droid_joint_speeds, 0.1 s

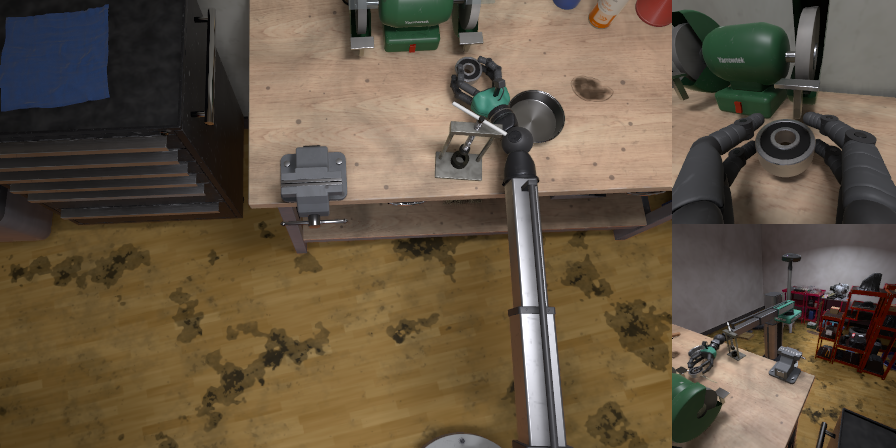R joints 90 257 278 63 -24 25, 134 -1240 58, 36 -91 -18, -93 -37 0, 43, tips 18 -29 147, 18 30 147, -18 41 148, -18 -39 148. Torso joints 673. Camera 460 -496 1255, 2 -26 -97, -100 -1 -1

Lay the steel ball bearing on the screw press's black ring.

[-0.01, -0.017, -0.017, 0.28, 0.10, -0.27, 0.66, 0.000, 0.000, 0.000, 0.000, 0.000, 0.000, 0.000, -0.020, -0.005, 0.000, 0.016, -0.005, 0.000]
